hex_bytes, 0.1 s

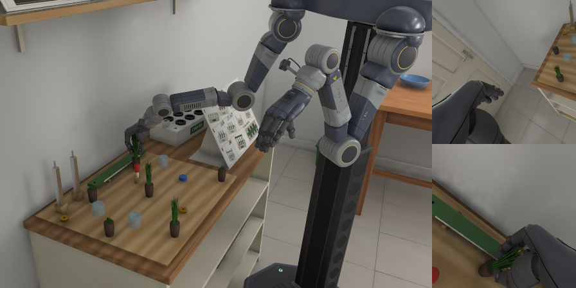R -281 744 1398, 0 100 0, -92 0 38, 14, tips 15 30 124, 24 59 126, 7 59 125, -10 40 66, -22 39 60. L 182 451 945, 0 100 0, 81 0 59, 96, tips 15 12 123, 21 -106 124, 4 -106 125, -13 -107 122, -28 -104 102. Base. Camera 835, 2 45 89, 100 -5 0

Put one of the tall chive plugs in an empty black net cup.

800800800800800800FFF8008008008008008008077ED801800800800800800800800800800800800800000800800800800800800800800800800800800800800800800800800
